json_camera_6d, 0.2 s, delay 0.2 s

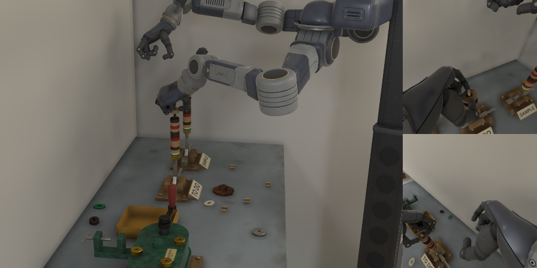R -142 -234 1767, 13 98 -15, -96 9 -25, 24, tips 16 20 107, 17 74 107, 7 44 74, -10 40 66, -21 39 59. L -81 -69 1685, 10 65 75, 98 8 -20, 13, tips 17 -27 107, 18 -65 108, 6 -45 63, -10 -42 56, -22 -42 51. Base. Camera 782, 1 -94 -34
{"right": {"position": [-0.142, -0.234, 1.767], "rotation": [0.235, -0.181, -0.955, -0.964, 0.085, -0.254], "gripper": 0.024, "thumb": [0.016, 0.020, 0.107], "index": [0.017, 0.074, 0.107], "middle": [0.007, 0.044, 0.074], "ring": [-0.010, 0.040, 0.066], "little": [-0.021, 0.039, 0.059]}, "left": {"position": [-0.081, -0.069, 1.685], "rotation": [0.189, -0.757, 0.626, 0.977, 0.081, -0.196], "gripper": 0.013, "thumb": [0.017, -0.027, 0.107], "index": [0.018, -0.065, 0.108], "middle": [0.006, -0.045, 0.063], "ring": [-0.010, -0.042, 0.056], "little": [-0.022, -0.042, 0.051]}, "base": [0.000, 0.000, 0.000]}

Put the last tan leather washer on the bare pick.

{"right": {"position": [-0.143, -0.234, 1.767], "rotation": [0.235, -0.181, -0.955, -0.964, 0.086, -0.253], "gripper": 0.024, "thumb": [0.016, 0.020, 0.107], "index": [0.017, 0.074, 0.107], "middle": [0.007, 0.043, 0.073], "ring": [-0.010, 0.040, 0.066], "little": [-0.022, 0.039, 0.059]}, "left": {"position": [-0.081, -0.050, 1.692], "rotation": [0.189, -0.757, 0.626, 0.977, 0.082, -0.195], "gripper": 0.000, "thumb": [0.017, -0.032, 0.104], "index": [0.019, -0.058, 0.105], "middle": [0.006, -0.044, 0.063], "ring": [-0.011, -0.043, 0.056], "little": [-0.021, -0.041, 0.051]}, "base": [0.000, 0.000, 0.000]}
